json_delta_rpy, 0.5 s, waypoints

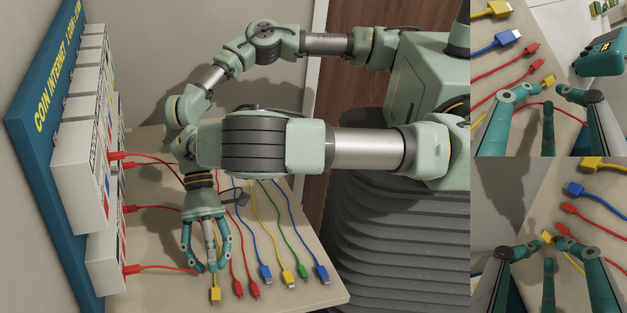R 649 -193 896, 25 -66 -71, -25 66 -71, 28, tips 0 -22 147, 19 11 147, -19 11 146. L 478 269 897, -24 67 -71, -24 67 71, 27, tips 0 22 147, 19 -11 146, -18 -11 147. Base. Camera 377 745 1504, 9 -81 -58, -99 -11 0

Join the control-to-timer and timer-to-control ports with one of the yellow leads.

{"right": {"position": {"x": 12.6, "y": -33.0, "z": -17.8}, "rotation": {"roll": 0.0, "pitch": 0.1, "yaw": -0.5}, "thumb": {"thumb_x": 0.0, "thumb_y": 0.6, "thumb_z": 0.0}, "index": {"index_x": 0.1, "index_y": 0.0, "index_z": 0.0}, "middle": {"middle_x": -0.1, "middle_y": 0.1, "middle_z": 0.0}}, "left": {"position": {"x": -10.0, "y": 32.8, "z": -20.5}, "rotation": {"roll": 0.0, "pitch": 0.2, "yaw": -11.0}, "thumb": {"thumb_x": 0.0, "thumb_y": 0.1, "thumb_z": 0.0}, "index": {"index_x": -0.1, "index_y": 0.5, "index_z": 0.0}, "middle": {"middle_x": -0.1, "middle_y": 0.0, "middle_z": 0.0}}, "base": {"forward": 0.1, "left": -0.1, "turn_left": 0.0}}
